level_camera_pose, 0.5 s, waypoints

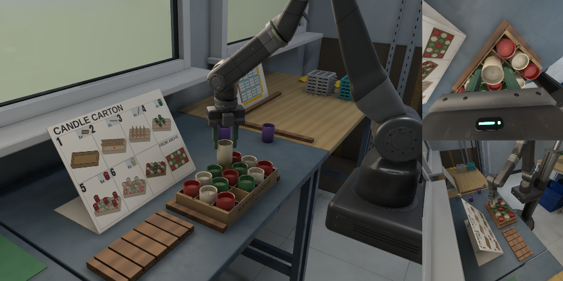R 46 493 1054, 0 100 0, 98 0 18, 49. Base. Camera 625, 0 41 91, 100 -1 0
R512623514500600500598500518049 B500500500

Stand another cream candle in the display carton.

R512636513500600500598500518040
